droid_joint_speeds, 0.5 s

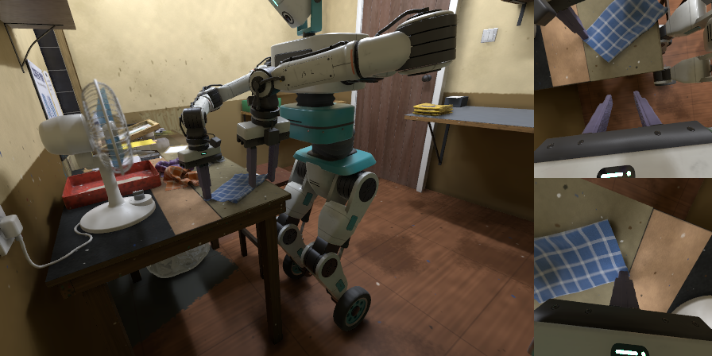R joints 72 13 -86 76 73 -86 -37, 492 -32 766, 0 0 -100, 98 19 0, 0. L joints 97 55 -103 119 95 -71 -28, 392 176 864, 0 -20 -98, -100 0 0, 50. Torso joints 321. Base. Camera 714 744 1134, -47 -79 -38, -84 53 -6

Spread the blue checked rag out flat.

[0.02, -0.25, -0.04, -0.19, 0.01, 0.01, -0.45, 1.00, 0.00, 0.00, 0.00, 0.00, 0.00, 0.00, 0.00, 0.61, 0.000, 0.000, 0.000, 0.000]
